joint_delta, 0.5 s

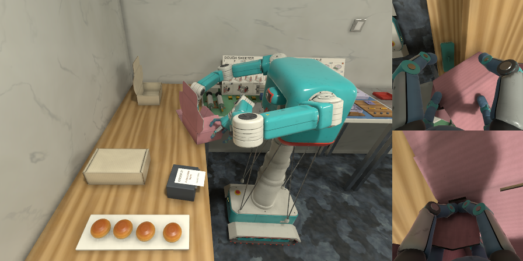R joints 68 33 -66 80 62 -79 -79, 557 -134 17, 23 2 -97, -72 67 -16, 1, tips 0 -7 120, 7 0 122, 0 7 123, -6 0 122. L joints 82 41 -86 129 50 -80 -23, 390 78 80, 45 -13 -88, 64 74 22, 86, tips 0 50 123, 49 0 123, 0 -49 124, -59 0 122. Torso joints 414. Base. Camera 500 903 692, 1 -81 -59, -100 -3 3

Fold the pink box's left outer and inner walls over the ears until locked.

R496485494473507504487499t500521484i468500471m500466468r533500469 L497471473550414441553504t500502500i502500500m500498500r507500501 B500500500
